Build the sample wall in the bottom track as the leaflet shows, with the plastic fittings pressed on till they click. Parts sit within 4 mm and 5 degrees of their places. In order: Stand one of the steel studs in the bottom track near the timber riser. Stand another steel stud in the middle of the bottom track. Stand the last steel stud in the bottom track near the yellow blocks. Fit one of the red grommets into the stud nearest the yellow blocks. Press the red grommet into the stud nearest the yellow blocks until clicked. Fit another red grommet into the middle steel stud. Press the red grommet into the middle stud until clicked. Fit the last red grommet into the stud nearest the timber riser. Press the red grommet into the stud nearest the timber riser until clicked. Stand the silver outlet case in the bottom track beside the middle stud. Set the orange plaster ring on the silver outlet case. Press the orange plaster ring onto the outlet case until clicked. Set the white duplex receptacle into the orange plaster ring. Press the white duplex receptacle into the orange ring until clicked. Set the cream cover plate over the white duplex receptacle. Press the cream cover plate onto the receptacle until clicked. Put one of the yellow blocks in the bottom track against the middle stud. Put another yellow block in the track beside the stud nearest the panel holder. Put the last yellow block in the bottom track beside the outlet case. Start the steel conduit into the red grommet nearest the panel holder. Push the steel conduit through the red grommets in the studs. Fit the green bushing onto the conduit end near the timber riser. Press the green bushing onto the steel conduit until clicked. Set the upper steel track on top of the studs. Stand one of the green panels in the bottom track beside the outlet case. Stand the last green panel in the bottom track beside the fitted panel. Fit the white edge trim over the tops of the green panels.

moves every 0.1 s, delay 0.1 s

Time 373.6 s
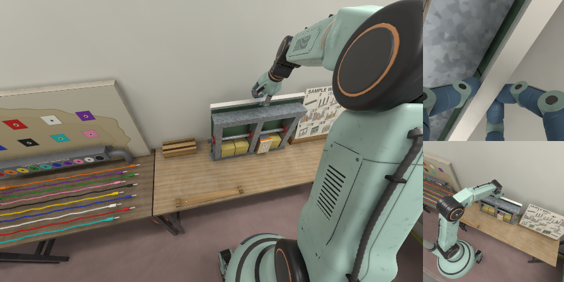C550 R556600402491591542484458589012t500477647i509506644m493506645e552517293 E488550

R498501508493500499500
R499501505486500497500
R499501506482500496500
R499502506482500496500
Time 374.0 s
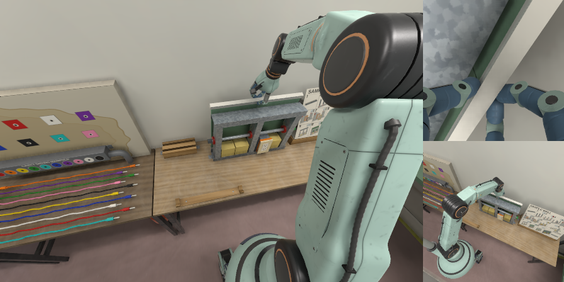C550 R555601404493595532483468593012t500477647i509506644m493506645e552522300 E488550

R499503505482500496500
R499503503483500497500
R499505501489501498500
R500506499495500499500
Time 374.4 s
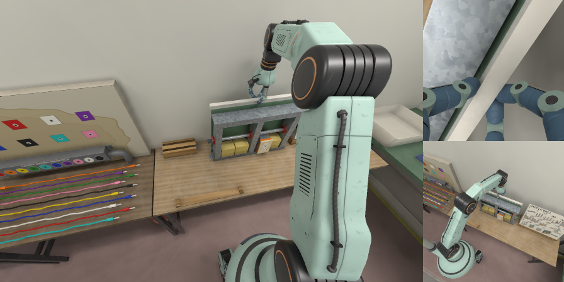C550 R555603405498600503483497598012t500477647i509506644m493506645e551536317 E488550

R500505498498500499500
R501505499
R500504500500500500500
hold
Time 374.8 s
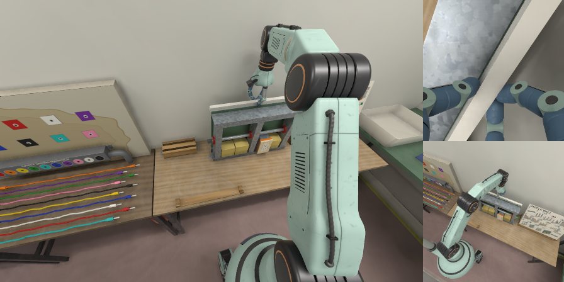C550 R555605405500600500483500599012t500477647i509506644m493506645e551537318 E488550

hold
hold
Rt500509496i500496499m501495498
Rt500499500i499500500m500499500
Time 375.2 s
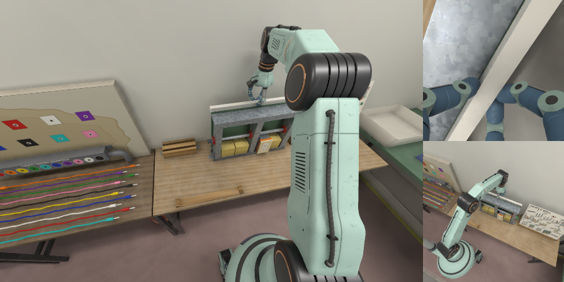C550 R555606405499600500483500598013t500477647i509506644m493506645e551537318 E488550

Rt500498500i502501500m498501500
Rt500496500i504502500m496502500
Rt500493500i512506501m485507501
Rt500493499i513507502m483508501
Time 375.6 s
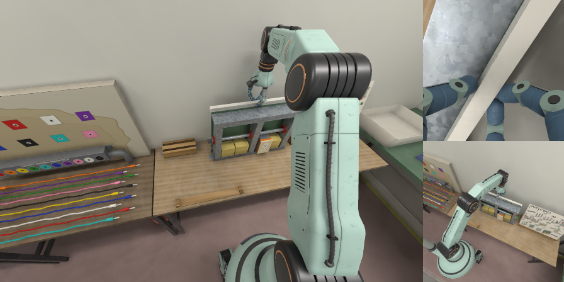C550 R555605405499600500483500598022t500472647i513508644m489509645e551537318 E488550

Rt500498500m487506502
Rt500503500i506503502
R500494500t500501500i506503501m495502501
R500484500
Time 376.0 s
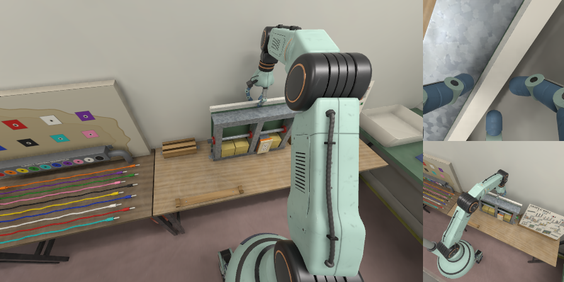C550 R555605405499600500483500598040t500470647i523514646m476514647e551537318 E488550

R501475498
R501470496
R501470495
R501474495
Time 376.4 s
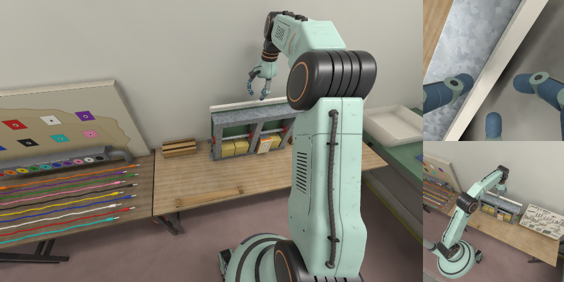C550 R555594404499600500483499598046t500469646i527516646m473516647e551536317 E488550

R501482496
R500493498
hold
hold
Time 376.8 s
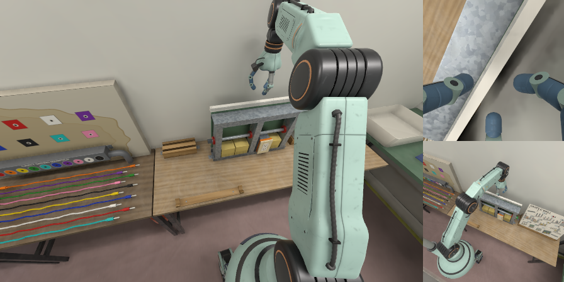C550 R556588402499600500483500598046t500469646i527516646m473516647e551534316 E488550

hold
R502499491t500494500i506503500m495503500
R504498482t500488500i511506500m490506500
R506495471
R508494462i506503500
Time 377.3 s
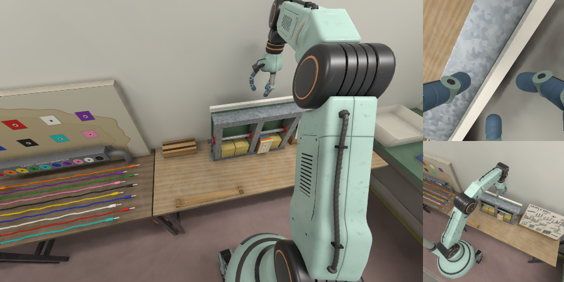C550 R556588398499600500483500599056t500463647i531518646m469518647e552531312 E488550

R509493456
R509493456
R509493459
R508494463
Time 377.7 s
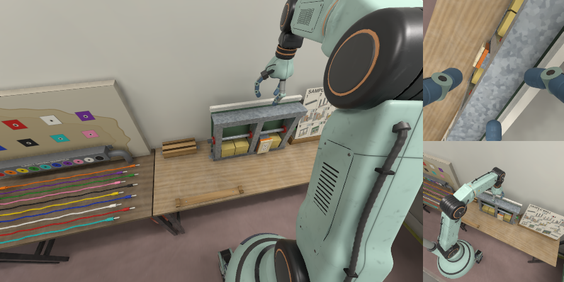C550 R560585381499600501483499598069t500457646i537521646m463521647e552518294 E488550

R506496472
R503497482
R501499493
R501500498
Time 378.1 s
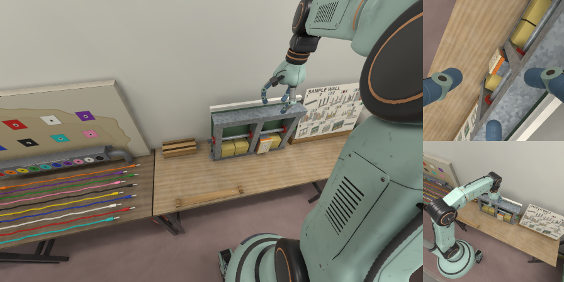C550 R562583368499600501483499598069t500457646i537521646m463521647e551512282 E488550

hold
hold
hold
hold
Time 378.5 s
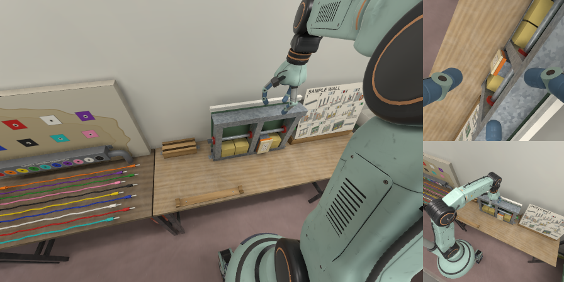C550 R562583368499600500483500598069t500457646i537521646m463521647e551512282 E488550

hold
hold
hold
hold
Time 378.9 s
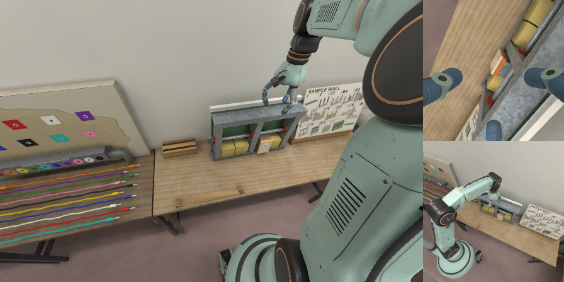C550 R562583368499600500483500598069t500457646i537521646m463521647e551512282 E488550

hold
hold
hold
hold
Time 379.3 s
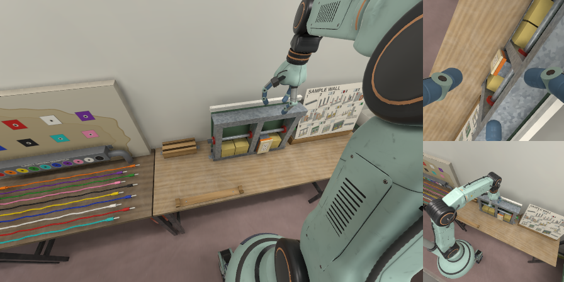C550 R562583368499600500483500598069t500457646i537521646m463521647e551512282 E488550

done
